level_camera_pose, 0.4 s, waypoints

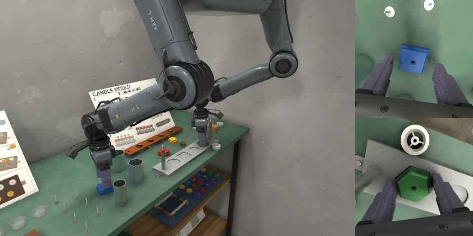R 120 492 997, 10 100 -1, -16 1 -99, 59. L -252 475 671, 0 100 0, -52 0 86, 64. Base. Camera 521, 0 35 94, 100 0 0
R530623499510600499484501401059 L437619418500600500448500586064 B500500500

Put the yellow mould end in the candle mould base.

R530620499509600499484501401059
